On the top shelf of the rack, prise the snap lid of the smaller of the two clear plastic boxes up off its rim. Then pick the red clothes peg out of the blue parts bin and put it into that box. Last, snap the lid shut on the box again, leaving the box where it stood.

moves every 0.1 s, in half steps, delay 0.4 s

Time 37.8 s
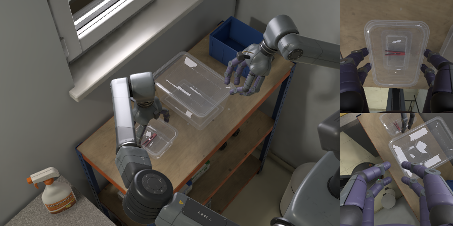C556 R549805482454588488468496595026t522477676i522522676m478523676r478477676e676798487 L471844463500600500564500577133t522576677i522423676m478423676r478576676e480758358

hold
L500502490
L500504480
L497508483e497494488
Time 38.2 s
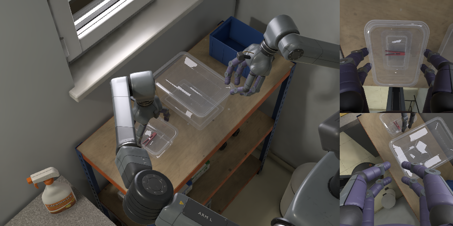C556 R549805482454588488468496595026t522477676i522522676m478523676r478477676e676797487 L471843463500600500564500577133t522576677i522423676m478423676r478576676e480757358

L497508493
L500506500
hold
hold
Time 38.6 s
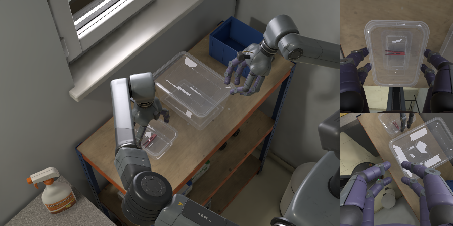C556 R549805482454588488468496595026t522477676i522522676m478523676r478477676e676797487 L471844460500600500564500577133t522576677i522423676m478423676r478576676e479757356

hold
Lt500469502i500549500m500549500r500451500
Lt500490502i500517503m500517503r500483503
Lt500501500i500499500m500499500r500501500
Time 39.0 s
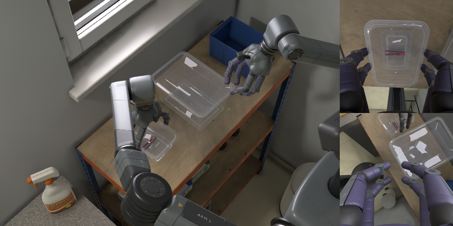C556 R549805482454588488468496595026t522477676i522522676m478523676r478477676e676797487 L471845460500600500564500577133t522576677i522423676m478423676r478576676e479757356

Lt500502500i500498500m500498500r500502500
Lt500503500i500497500m500497500r500503500
Lt500503500i500497500m500497500r500503500
Lt500509499i500493500m500493500r500508500
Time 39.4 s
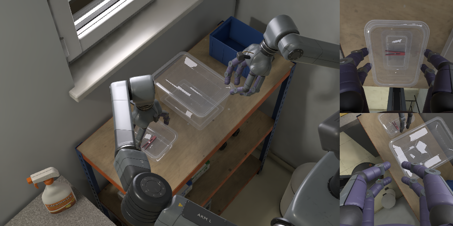C556 R549805482454588488468496595026t522477676i522522676m478523676r478477676e676797487 L471845460500600500564500577136t522578677i522422676m478422676r478577676e479757356

hold
Lt500505500
Li500499500m500499500
hold
hold
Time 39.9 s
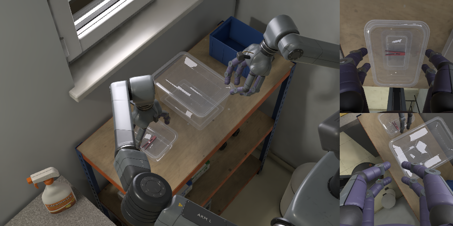C556 R549805482454588488468496595026t522477676i522522676m478523676r478477676e676797487 L471845460500600500564500577147t522583676i522417676m478417676r478583676e479757356

L500496500
L500478500i500499500
L501458498
L509446491
L520440482
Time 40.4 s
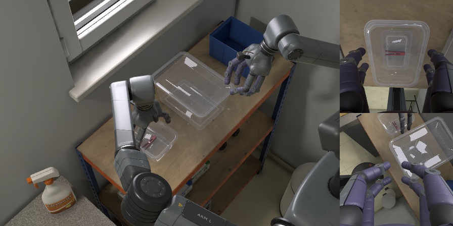C556 R549805482454588488468496595026t522477676i522522676m478523676r478477676e676797487 L471845460500600500564500577151t522588676i522413676m478413676r478587676e479757356

L538432471
L554430455
L558432450e504456454
L553438454498502499500
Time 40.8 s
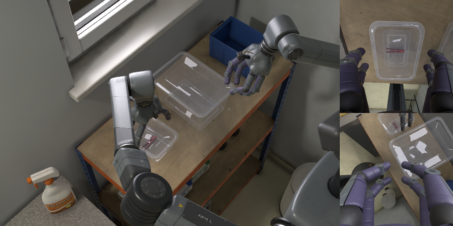C556 R549805482454588488468496595026t522477676i522522676m478523676r478477676e676797487 L472836459500600501564500577151t522588676i522412676m478413676r478587676e479752353

L540454465
L527470480
L513486489
hold
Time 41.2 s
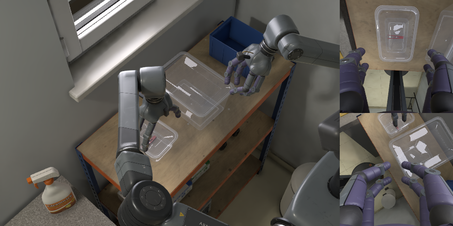C556 R549805482454588488468496595026t522477676i522522676m478523676r478477676e676797487 L483821449499600501564500577151t522588676i522412676m478413676r478587676e480743342

hold
hold
hold
hold
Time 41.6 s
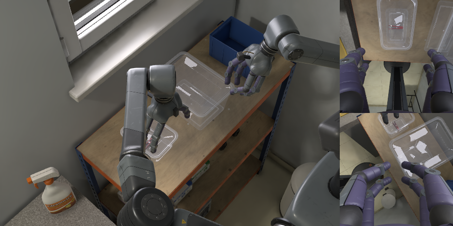C556 R549805482454588488468496595026t522477676i522522676m478523676r478477676e676797487 L488815445499600501564500577151t522588676i522412676m478413676r478587676e480741339

hold
hold
hold
hold
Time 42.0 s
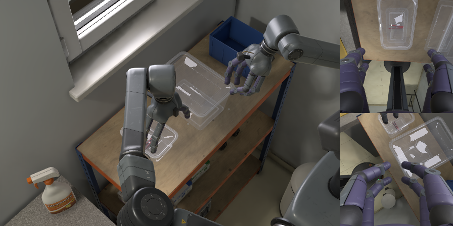C556 R549805482454588488468496595026t522477676i522522676m478523676r478477676e676797487 L488815445500600500564500577151t522588676i522412676m478413676r478587676e480741339

hold
hold
hold
hold
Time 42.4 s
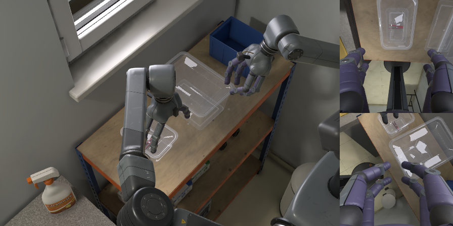C556 R549805482454588488468496595026t522477676i522522676m478523676r478477676e676797487 L488815445500600500564500577151t522588676i522412676m478413676r478587676e480741339

hold
hold
hold
hold
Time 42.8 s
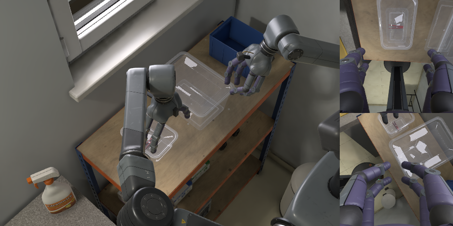C556 R549805482454588488468496595026t522477676i522522676m478523676r478477676e676797487 L488815445500600500564500577151t522588676i522412676m478413676r478587676e480741339

done
